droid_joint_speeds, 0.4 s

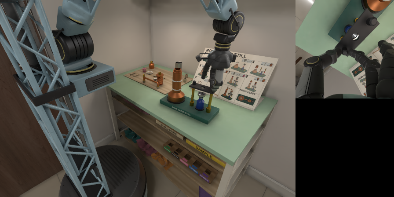R joints 80 41 41 107 -31 44 -59, 489 -468 941, 5 5 -100, 81 59 7, 16, tips 0 -21 175, 30 95 176, 0 19 178, -30 95 176. Torso joints 520. Base. Camera -203 -708 1285, 60 61 -52, 69 -73 -5

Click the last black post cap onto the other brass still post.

[0.04, -0.08, 0.06, -0.02, 0.08, 0.09, -0.05, 0.79, 0.000, -0.022, 0.001, 0.000, 0.052, -0.030, 0.000, 0.023, 0.001, 0.000, 0.055, -0.031, 0.000, 0.000, 0.000, 0.000]
